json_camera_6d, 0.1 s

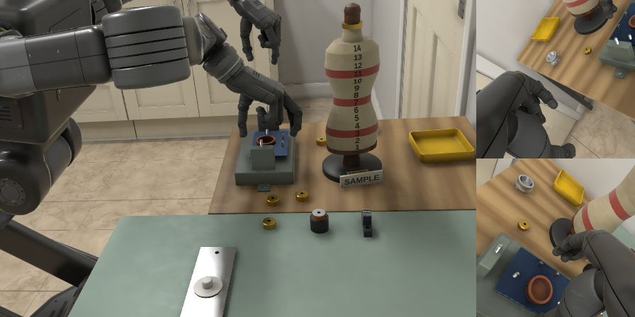R 59 -57 1014, 11 87 48, 99 -5 -14, 83, tips 15 -2 125, 23 96 126, 6 96 125, -10 40 66, -21 39 60. L 56 -236 1206, 10 87 48, -80 -22 57, 34, tips 15 -13 124, 15 -80 126, 7 -44 74, -10 -40 66, -22 -39 59. Base. Camera 518, -10 -87 -48
{"right": {"position": [0.059, -0.057, 1.014], "rotation": [0.098, -0.488, 0.867, 0.989, -0.052, -0.142], "gripper": 0.083, "thumb": [0.015, -0.002, 0.125], "index": [0.023, 0.096, 0.126], "middle": [0.006, 0.096, 0.125], "ring": [-0.010, 0.040, 0.066], "little": [-0.021, 0.039, 0.060]}, "left": {"position": [0.056, -0.236, 1.206], "rotation": [-0.597, 0.436, -0.673, -0.796, -0.217, 0.566], "gripper": 0.034, "thumb": [0.015, -0.013, 0.124], "index": [0.015, -0.080, 0.126], "middle": [0.007, -0.044, 0.074], "ring": [-0.010, -0.040, 0.066], "little": [-0.022, -0.039, 0.059]}, "base": [0.000, 0.000, 0.000]}

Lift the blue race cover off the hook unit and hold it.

{"right": {"position": [0.061, -0.058, 1.017], "rotation": [0.115, -0.488, 0.865, 0.987, -0.045, -0.156], "gripper": 0.083, "thumb": [0.015, -0.002, 0.124], "index": [0.023, 0.097, 0.126], "middle": [0.006, 0.096, 0.125], "ring": [-0.010, 0.040, 0.067], "little": [-0.021, 0.039, 0.060]}, "left": {"position": [0.056, -0.236, 1.206], "rotation": [-0.598, 0.436, -0.673, -0.795, -0.217, 0.566], "gripper": 0.034, "thumb": [0.015, -0.013, 0.124], "index": [0.015, -0.080, 0.125], "middle": [0.007, -0.044, 0.074], "ring": [-0.010, -0.040, 0.065], "little": [-0.021, -0.039, 0.059]}, "base": [0.000, 0.000, 0.000]}
